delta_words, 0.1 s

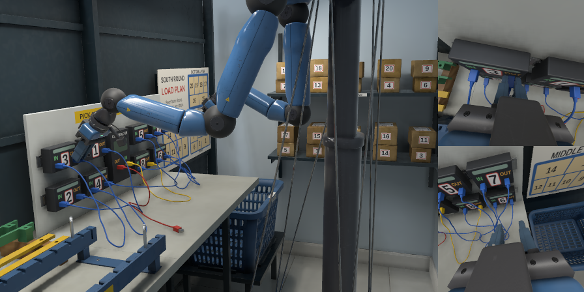R -97 247 1847, -66 71 23, 33 0 94, 34. L -448 269 1318, -60 77 21, 34 1 94, 15. Base. Camera 495, 0 19 98, 100 3 0

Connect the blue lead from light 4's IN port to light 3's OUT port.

R right 1 L right 1 up 1 tipaway 0 open 11 B500500500
